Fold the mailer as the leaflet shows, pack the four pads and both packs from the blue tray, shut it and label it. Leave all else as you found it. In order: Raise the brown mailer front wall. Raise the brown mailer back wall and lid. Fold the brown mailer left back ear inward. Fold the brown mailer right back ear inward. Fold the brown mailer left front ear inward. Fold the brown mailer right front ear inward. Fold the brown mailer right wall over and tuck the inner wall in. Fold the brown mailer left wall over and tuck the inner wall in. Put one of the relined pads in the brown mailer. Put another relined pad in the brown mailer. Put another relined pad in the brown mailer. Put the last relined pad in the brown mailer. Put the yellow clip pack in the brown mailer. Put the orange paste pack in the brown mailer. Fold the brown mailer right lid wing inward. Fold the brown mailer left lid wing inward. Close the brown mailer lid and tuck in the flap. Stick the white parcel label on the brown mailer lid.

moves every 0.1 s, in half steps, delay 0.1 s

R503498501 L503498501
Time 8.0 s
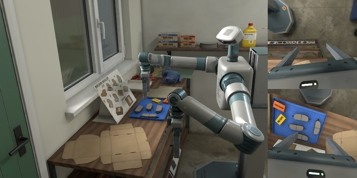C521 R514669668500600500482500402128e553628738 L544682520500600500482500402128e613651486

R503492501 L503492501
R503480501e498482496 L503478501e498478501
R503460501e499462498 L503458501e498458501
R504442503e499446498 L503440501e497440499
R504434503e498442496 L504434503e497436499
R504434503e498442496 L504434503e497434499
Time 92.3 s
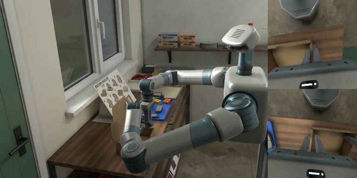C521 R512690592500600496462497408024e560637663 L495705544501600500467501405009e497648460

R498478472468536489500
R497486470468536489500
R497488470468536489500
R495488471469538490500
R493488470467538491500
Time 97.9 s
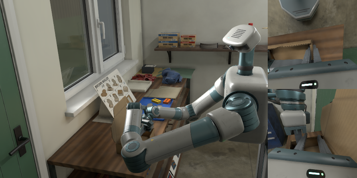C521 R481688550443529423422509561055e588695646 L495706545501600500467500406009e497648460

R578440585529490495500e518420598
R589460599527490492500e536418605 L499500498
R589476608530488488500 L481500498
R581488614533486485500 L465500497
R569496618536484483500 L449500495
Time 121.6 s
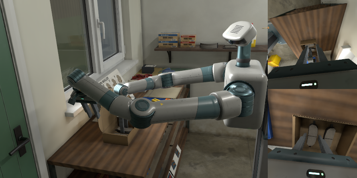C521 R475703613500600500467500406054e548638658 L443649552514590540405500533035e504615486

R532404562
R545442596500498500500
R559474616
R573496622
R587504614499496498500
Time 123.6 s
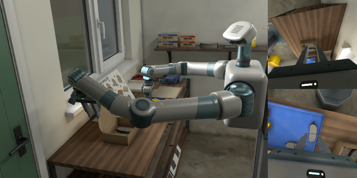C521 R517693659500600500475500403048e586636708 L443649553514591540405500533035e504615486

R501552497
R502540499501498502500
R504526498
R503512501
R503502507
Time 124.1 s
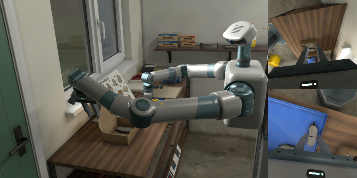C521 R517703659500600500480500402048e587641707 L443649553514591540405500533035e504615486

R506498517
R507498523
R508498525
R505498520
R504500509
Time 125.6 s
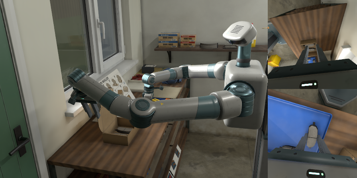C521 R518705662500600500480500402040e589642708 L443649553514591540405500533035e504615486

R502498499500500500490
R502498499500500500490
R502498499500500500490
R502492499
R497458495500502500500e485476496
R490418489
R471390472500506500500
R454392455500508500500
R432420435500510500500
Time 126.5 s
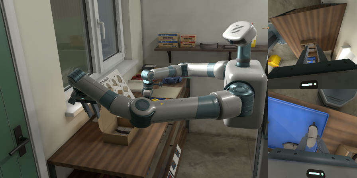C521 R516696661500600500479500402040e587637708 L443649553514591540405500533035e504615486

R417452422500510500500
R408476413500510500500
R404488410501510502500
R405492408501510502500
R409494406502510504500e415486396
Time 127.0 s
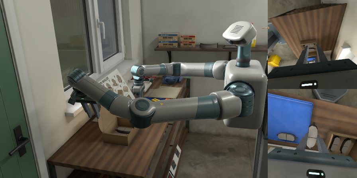C521 R500686646501600500472500404040e569632693 L443649553514591540405500532035e504615486

R418496397e420484392
R428498390
R438500383499502503500
R444500381
R445502380
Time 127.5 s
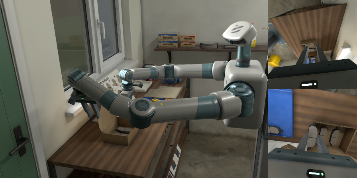C521 R483686625501600500467501405040e553630672 L443649552514591540405500532035e504615486

R447502379
R447502379
R452502385
R468500418
R484498457
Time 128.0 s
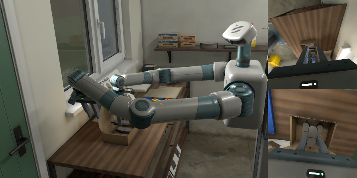C521 R471687600501600500467500406040e542628646 L443649552514590540405500532035e504615486

hold
R501496502
hold
hold
R502520499e500508491
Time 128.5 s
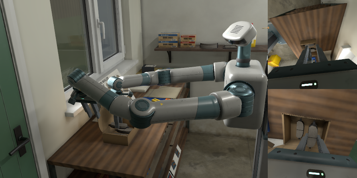C521 R469687595500600500467500406040e541628640 L443649553514591540405500533035e504615486

R503544501e500520491
R504564503e502532490
R504566503e501534488
R504554503
R504540500
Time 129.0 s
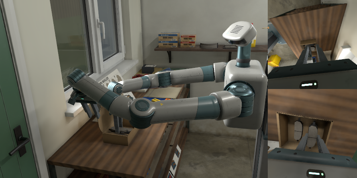C521 R468696595500600500467500406040e541632640 L443649552514590540405500532035e504615486

R504522500
hold
hold
hold
hold
R503500501500500500514
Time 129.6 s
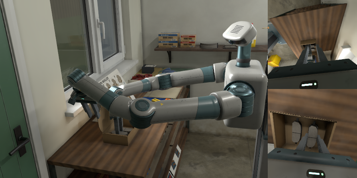C521 R469701595500600500467500406040e542635639 L443649552514590540405500532035e504615486

hold
hold
hold
R503474501
R504432503
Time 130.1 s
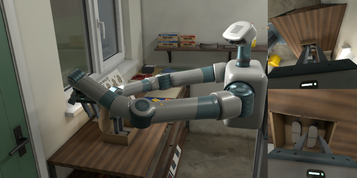C521 R468702595500600500467500406054e542635639 L443649552514590540405500533035e504615486

R511404519500504500500
R524406551500508500500
R540434585500514500500
R549464612500516500500e532494613
R555486625500518500500
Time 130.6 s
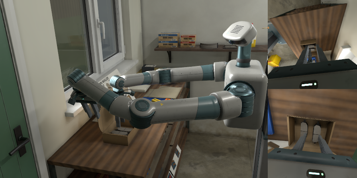C521 R472687603499600500463500407054e543629647 L443649552514590540405500533035e504615486

R556496628499520498500
R558500627499522498500
R556500628499526498500
R551500622499530498500
R541500609499538498500e549508576
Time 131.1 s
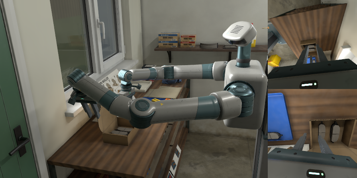C521 R483686628499600500449500414054e553631672 L443649552514590540405500532035e504615486

R534504595499542498500e543502562
R526504583500546500500e534502548
R523504576502548499500
R521504572502548499500
R520504570500548500500
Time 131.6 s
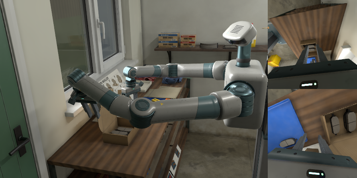C521 R489687647500600500425500434054e563632686 L443649553514590540405500532035e504615486

R520504570500548500500
R519504573500548500500
R521504572500548500500
R521504572500548500500
R520504570500548500500
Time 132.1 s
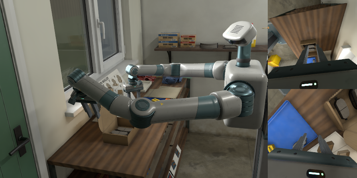C521 R492688661500600500407500462054e569634694 L443649553514590540405500533035e504615486

R518504571500548500500
R518504571500548500500
R520504570500548500500e527500525
R521504572500548500500e527498525
R521504572500548500500
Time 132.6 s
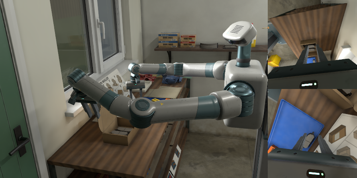C521 R496689676500600500400500496054e576635700 L443649553514591540405500532035e504615486

R521504572500548500500
R517504559500538500500
R511502537500524500500
hold
hold
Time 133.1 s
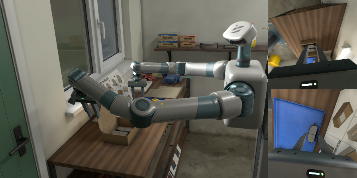C521 R499691688500600499403500523054e582635705 L443649553514591540405500532035e504615486

hold
R504516503503506501494
R504534509503512501500
R504552509500514500500
R503556507500510500500
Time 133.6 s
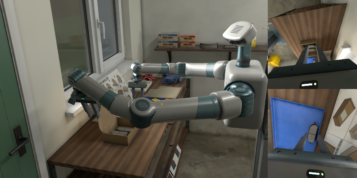C521 R499694689500600501404500527048e582636705 L443649553514591540405500533035e504615486

R504552503
R503540501
R502524499
R504510498
R509502496
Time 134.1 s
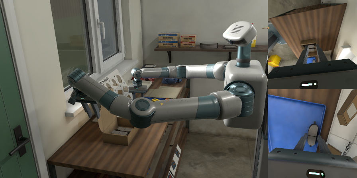C521 R499703690500600500405500530048e583641704 L443649553514591540405500533035e504615486

R517500494
R523498493
R525498492
hold
hold
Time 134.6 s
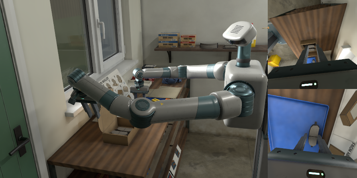C521 R502703689500600501405500530048e586642706 L443649553514591540405500533035e504615486

R502506499
R498514501e490500494
R496514502
hold
R500500500
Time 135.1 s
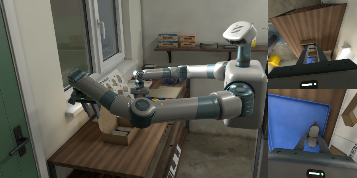C521 R502705689500600500405500530048e586642706 L443649553514591540405500532035e504615486

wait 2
R502498499500500500460
R502498499500500500460
R502498499500500500460
R502498499500500500490
R502498499500500500490
R502498499500500500490
R500478496500496500500
R499440489500488500500
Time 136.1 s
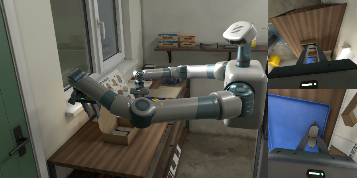C521 R502705689500600500405500530040e586642706 L443649553514591540405500532035e504615486

R495414480500476500500
R493410470501464502500
R493428461500456500500
R491444458500450500500
R489456454500450500500
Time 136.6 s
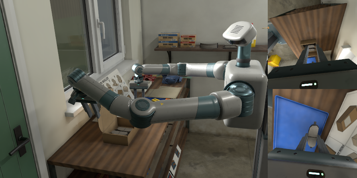C521 R501693685500600501401500513040e583636705 L443649553514591540405500532035e504615486

R487464449500450500500
R486474442500450500500
R484484434500450500500
R484490433500450500500e463492469
R483492431500450500500e462492467
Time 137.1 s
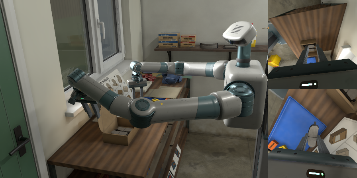C521 R498686674500600501403500478040e578633702 L443649553514591540405500533035e504615486

R483494431500450500500e461492465
R482494429498450501500e461494463
R482494429498450501500
R482494429498450501500
R482494429500450500500
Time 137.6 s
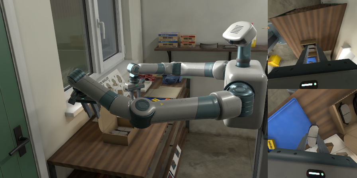C521 R494686660500600500417500445040e571632695 L443649553514591540405500532035e504615486

R482494429500450500500
R482494429500450500500
R483494431500450500500
R480496425501450502500
R477496418501450502500
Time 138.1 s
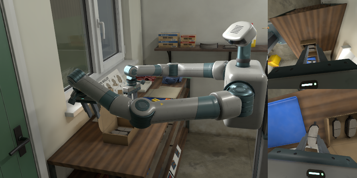C521 R490685646500600500441500419040e563631687 L443649553514591540405500532035e504615486

R468498404501456502500
R457500390500468500500
R444504378500482500500e435490387
R437506373e435490372
R445504393e449490387
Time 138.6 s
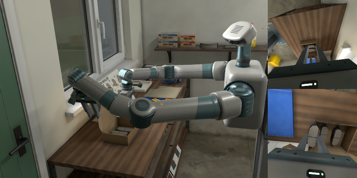C521 R482686626501600500466500406040e553631672 L443649553514591540405500532035e504615486

R467500434e469496426
R487498473499500503500e486498467
hold
hold
hold
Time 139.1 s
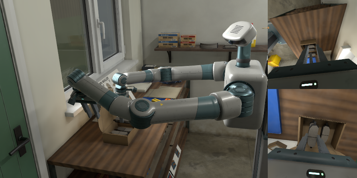C521 R474687612500600500467500406040e546629658 L443649552514590540405500532035e504615486

R504518500
R505540502
R506562504
R504566505
R504556503
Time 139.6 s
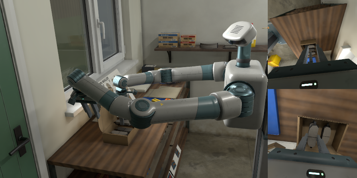C521 R475693612500600500467500406040e547632658 L443649552514590540405500532035e504615486

R504542500
hold
R504508500
hold
hold
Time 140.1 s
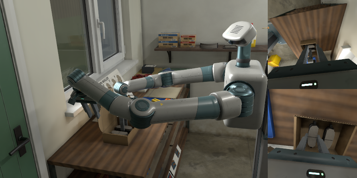C521 R475701612500600500467500406040e548638658 L443649552514590540405500532035e504615486

hold
hold
R502498504
hold
hold
hold
R503498501500498500514
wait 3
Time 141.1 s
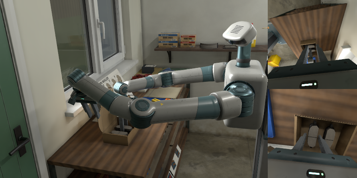C521 R475701613500600500468500405054e548638658 L443649552514590540405500532035e504615486

R504492500
R504454503
R506414508500502500500e494450505
R518402538500504500500
R535420570500508500500
R551454604500512500500
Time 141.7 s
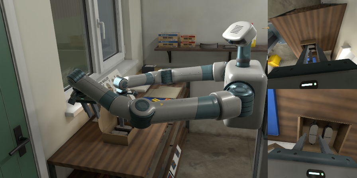C521 R475691614500600500467500406054e547632660 L443649552514590540405500533035e504615486

R557478621498514501500
R563494627499516498500
R564500627499516498500e568506603
R568502625499516498500
R570504624499518498500
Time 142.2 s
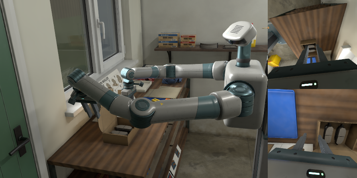C521 R486686637499600500458500409054e559631681 L443649553514590540405500533035e504615486

R570504624499518498500
R569504627500520500500
R569504627502520499500
R570506624502520499500
R570506624501518497500e584496566
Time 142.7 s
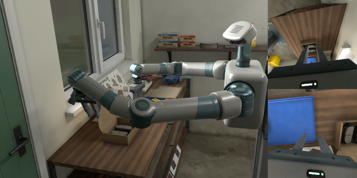C521 R500687663499600500447499415054e576633700 L443649553514590540405500532035e504615486

R570504624499518498500
R568504625500518500500
R569504622500518500500
R570504624500518500500
R570504624500518500500
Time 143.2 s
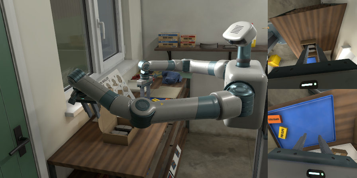C521 R513689688499600500436500423054e595632714 L443649553514591540405500532035e504615486

R568504625500520500500
R567504623502520499500
R567504623502520499500e570490527
R566504617502518499500e564488523
R548502583
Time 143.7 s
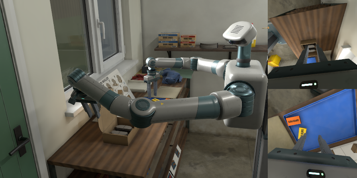C521 R527690713500600500426500432054e612631721 L443649553514591540405500532035e504615486

R529500546
R509498514500502500500
hold
hold
hold
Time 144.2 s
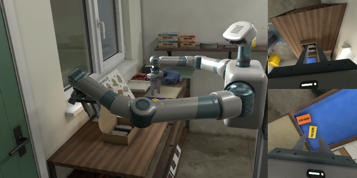C521 R533690724500600500423500436054e619630723 L443649553514591540405500532035e504615486

hold
hold
R502498495
R501496493
hold
hold
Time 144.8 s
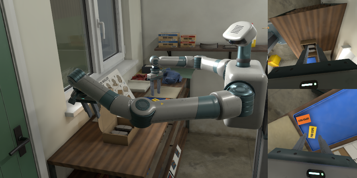C521 R533690724500600500423500437054e619630723 L443649553514591540405500533035e504615486

hold
hold
R504518498
R505538497500498500500
R507556497
R505558497500496500500
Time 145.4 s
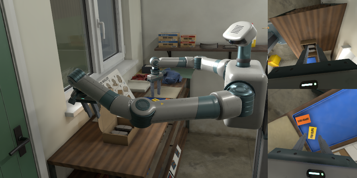C521 R533694723500600500423500436054e619631723 L443649553514591540405500532035e504615486

R505550497
R503540496
R501532497
R501526497
R502518499
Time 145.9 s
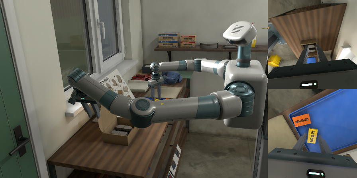C521 R534704723500600500424500435054e619635723 L443649553514591540405500532035e504615486

hold
hold
hold
hold
R501498497500500500460
R501498497500500500460
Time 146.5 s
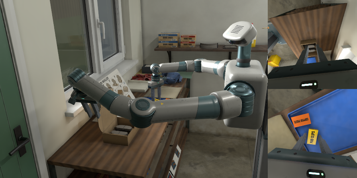C521 R534706723500600500424500435054e619636723 L443649553514591540405500532035e504615486

R501498497500500500460
R502496499500500500490
R502496499500500500490
R502496499500500500490
R498476490501498502500
R490436478501494502500
R479406455501488502500
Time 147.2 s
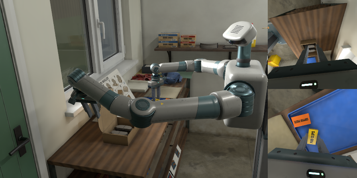C521 R533704723500600500424500435038e619636723 L443649553514591540405500532035e504615486

R464398429502482499500e448466489
R452416403501476497500
R442440386499476498500
R437464377499476498500
R435480372500478500500
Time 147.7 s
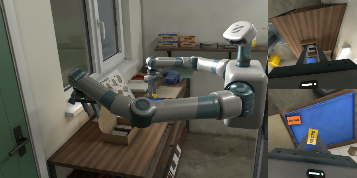C521 R525688707500600500434500425038e610631721 L443649553514591540405500532035e504615486

R436490369500480500500
R435494367500480500500e402506447
R436496369498480501500e402506442
R434496370498480501500e401504436
R434496370498480501500e400502430
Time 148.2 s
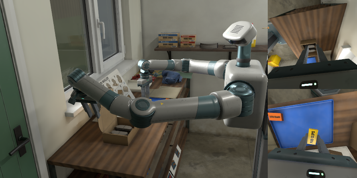C521 R511686681500600500446500416038e591631712 L443649553514591540405500533035e504615486

R434496370501480502500e402500425
R434496370501480502500e404498419
R434496370501482502500
R434496370498482501500
R434496370498482501500
